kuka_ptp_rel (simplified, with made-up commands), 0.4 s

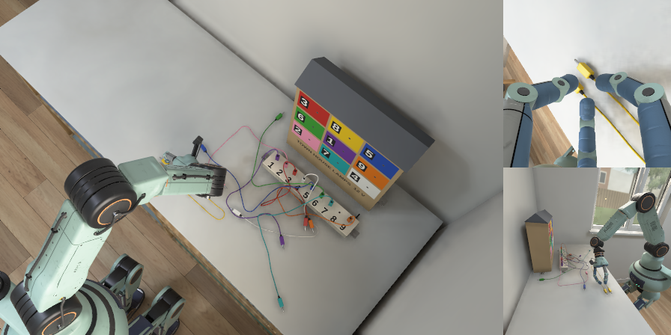R joints 15 25 111 57 59 38, 434 50 42, 7 69 -72, -7 -72 -69, 22, tips 0 -19 147, 17 9 146, -17 10 147. Torso joints 166. Base. Camera 143 -432 1284, 31 21 -92, 58 -81 1

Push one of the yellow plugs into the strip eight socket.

PTP_REL {A1 -3.18, A2 2.24, A3 0.69, A4 3.30, A5 -3.32, A6 -1.70}
GRIP(22.9)
